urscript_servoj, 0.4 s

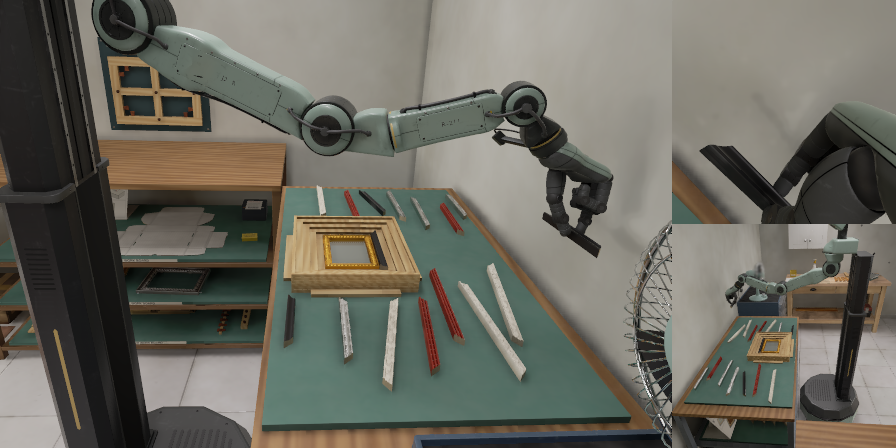R joints 12 60 47 1 -65 -24, 909 -173 267, 7 -25 -97, 99 12 4, 4, tips 21 40 148, 22 71 150, 8 54 75, -13 52 68. Torso joints 721. Base. Camera 404 -972 614, 6 91 -40, 100 -5 4
servoj([0.2114, 1.0465, 0.8186, 0.0132, -1.1364, -0.4180])
rq_move(247)
set_thumb([0.021, 0.040, 0.148])
set_index([0.022, 0.071, 0.150])
set_middle([0.008, 0.054, 0.075])
set_ring([-0.013, 0.052, 0.068])
set_torso([0.721])
set_base([0.000, 0.000, 0.0000])

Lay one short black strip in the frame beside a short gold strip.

servoj([0.2200, 0.8392, 1.1781, 0.1464, -1.3048, -0.6022])
rq_move(255)
set_thumb([0.023, 0.056, 0.143])
set_index([0.025, 0.054, 0.144])
